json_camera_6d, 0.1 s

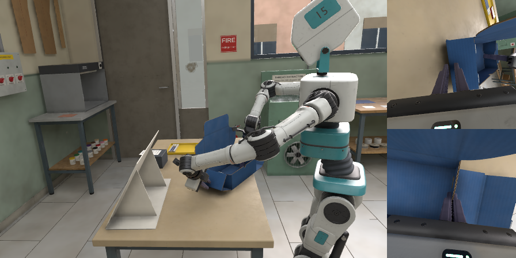R 268 199 1508, -11 91 39, 62 -24 75, 3. L 60 249 1252, 32 44 84, 39 -87 31, 16. Base. Camera 1427, -5 -96 -27
{"right": {"position": [0.268, 0.199, 1.508], "rotation": [-0.778, -0.326, 0.537, 0.618, -0.242, 0.748], "gripper": 0.003}, "left": {"position": [0.060, 0.249, 1.252], "rotation": [-0.865, -0.227, 0.447, 0.388, -0.867, 0.311], "gripper": 0.016}, "base": [0.000, 0.000, 0.000]}

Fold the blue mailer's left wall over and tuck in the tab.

{"right": {"position": [0.268, 0.203, 1.510], "rotation": [-0.777, -0.326, 0.539, 0.620, -0.241, 0.747], "gripper": 0.000}, "left": {"position": [0.061, 0.243, 1.254], "rotation": [-0.866, -0.216, 0.451, 0.366, -0.888, 0.277], "gripper": 0.033}, "base": [0.000, 0.000, 0.000]}
